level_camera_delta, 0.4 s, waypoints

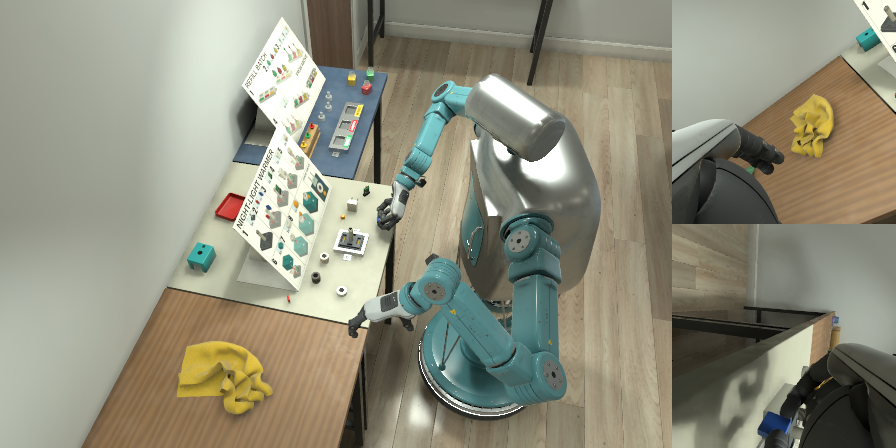R 51 1387 1145, -74 67 -5, 5 -1 -100, 7, tips 18 31 107, 18 61 108, 6 45 65. L 38 1098 611, 0 100 0, 100 0 1, 96, tips 15 12 123, 21 -106 124, 4 -106 125. Base. Camera 1419, -4 77 63, 100 6 0

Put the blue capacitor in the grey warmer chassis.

R499509499501499512493t499502498i500495498m500500500 L500500500 B500500500
